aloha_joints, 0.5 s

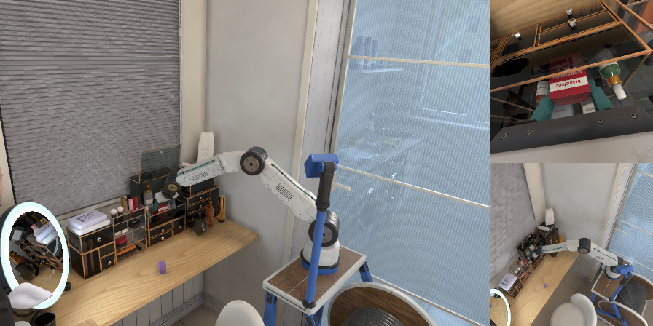R joints -24 47 72 -28 33 46, 1037 267 184, 57 -2 -82, 4 100 0, 59. Camera -378 1283 1030, 61 -73 -32, -76 -65 5
[-0.420, 0.813, 1.252, -0.485, 0.573, 0.804, 0.54]

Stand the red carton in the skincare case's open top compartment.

[-0.420, 0.828, 1.258, -0.501, 0.554, 0.823, 0.50]
